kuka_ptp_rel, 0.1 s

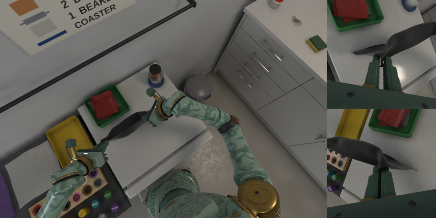R joints 54 32 -31 114 100 -111 61, 512 -122 1081, 37 51 -78, 53 -80 -27, 2. L joints 73 40 -59 113 96 -85 61, 510 76 1084, 37 -53 -77, -55 -79 28, 8. Torso joints 353. Base. Camera 307 -72 1795, 25 -18 -95, -58 -82 0

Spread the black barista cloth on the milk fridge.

R: PTP_REL {A1 1.04, A2 -0.61, A3 0.17, A4 -1.50, A5 0.27, A6 -0.25, A7 -3.84}
R: GRIP(0.0)
L: PTP_REL {A1 0.43, A2 -0.52, A3 0.43, A4 -1.24, A5 0.31, A6 -0.05, A7 -3.92}
L: GRIP(6.6)
